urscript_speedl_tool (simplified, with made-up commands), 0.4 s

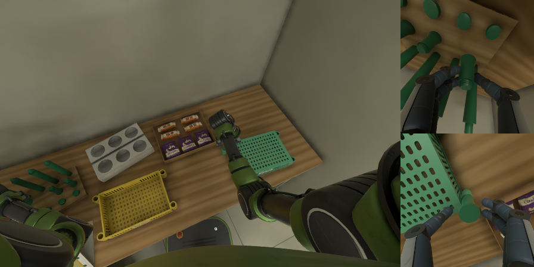R 143 866 443, -5 100 1, -100 -5 -2, 53, tips 0 -35 145, 12 34 146, -12 34 147. L -797 843 145, -24 91 34, -68 10 -73, 18, tips 0 18 144, 12 -19 146, -12 -15 146. Base. Camera 973, 0 86 51, 100 0 0

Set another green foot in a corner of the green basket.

right: speedl(in_tool([0.018, 0.099, -0.100, -0.20, 0.07, -0.13]), a=5)
right: rq_move(148)
right: set_thumb([0.000, 0.000, 0.000])
right: set_index([0.000, 0.000, 0.000])
right: set_middle([0.000, 0.000, 0.000])
left: speedl(in_tool([0.118, -0.233, -0.045, 0.58, 0.34, -0.23]), a=5)
left: rq_move(249)
left: set_thumb([0.000, 0.000, 0.000])
left: set_index([0.000, 0.000, 0.000])
left: set_middle([0.000, 0.000, 0.000])
set_base([0.000, 0.000, 0.000])
